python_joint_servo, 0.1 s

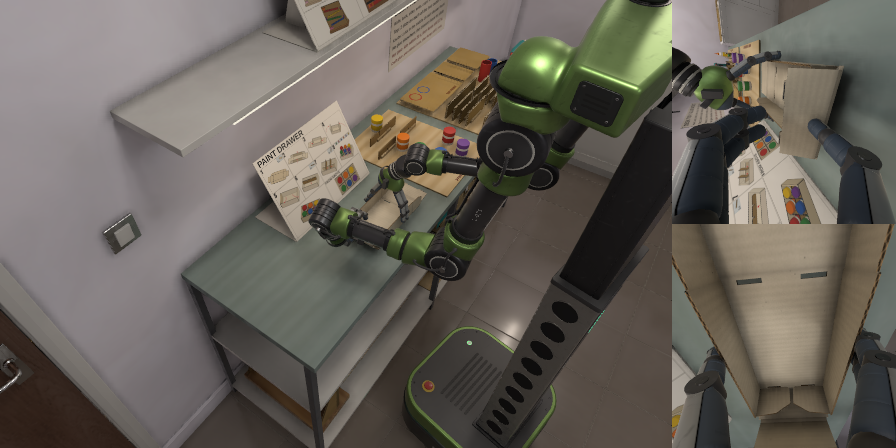R joints -28 7 80 -7 -45 -155, 523 27 905, -1 17 -98, -99 -16 -2, 126, tips 0 -76 146, 12 76 146, -12 77 145. L joints 18 4 86 20 -92 -98, 495 188 964, 14 -85 -50, -8 49 -87, 47, tips 0 36 148, 12 -28 147, -12 -27 147. Torso joints 806. Base. Camera -200 918 2062, 50 -46 -74, -69 -72 -2
right.servo_j([-0.487, 0.126, 1.390, -0.117, -0.791, -2.705])
right.gripper.move(0.126)
right.move_thumb(0.000, -0.076, 0.146)
right.move_index(0.012, 0.076, 0.146)
right.move_middle(-0.012, 0.077, 0.145)
left.servo_j([0.308, 0.069, 1.497, 0.346, -1.612, -1.709])
left.gripper.move(0.047)
left.move_thumb(0.000, 0.036, 0.148)
left.move_index(0.012, -0.028, 0.147)
left.move_middle(-0.012, -0.027, 0.147)
torso.move(0.806)
base.move(0.000, 0.000, 0.000)

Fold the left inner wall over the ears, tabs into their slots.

right.servo_j([-0.487, 0.132, 1.369, -0.108, -0.789, -2.712])
right.gripper.move(0.120)
right.move_thumb(0.000, -0.065, 0.150)
right.move_index(0.012, 0.065, 0.150)
left.servo_j([0.457, 0.122, 1.359, 0.382, -1.599, -1.875])
left.gripper.move(0.044)
left.move_thumb(0.000, 0.031, 0.146)
left.move_middle(-0.012, -0.028, 0.147)
